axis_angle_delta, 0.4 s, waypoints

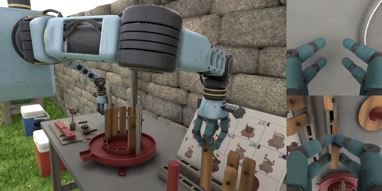R 460 -411 226, 0 0 -100, -100 2 0, 0, tips 19 -7 130, 19 7 130, -19 13 131, -19 -12 131. L 553 471 65, 25 7 -97, 93 25 26, 26, tips 19 21 131, 19 -21 131, -19 -21 131, -19 21 131. Base. Camera -33 -768 493, 56 80 -22, 82 -57 3

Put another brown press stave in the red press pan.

right position: -6.8 15.0 1.9; rotation: 0.04 0.12 -0.99 9.4; gripper: 0.0; thumb: 0.0 0.1 -0.1; index: 0.0 -0.2 0.0; middle: 0.0 -0.6 -0.2; ring: 0.0 0.6 -0.2
left position: 0.0 0.0 0.0; gripper: 2.6; thumb: 0.0 -0.1 0.0; index: 0.0 0.0 0.0; middle: 0.0 0.0 0.0; ring: 0.0 0.0 0.0
base: 0.0 0.0 0.0
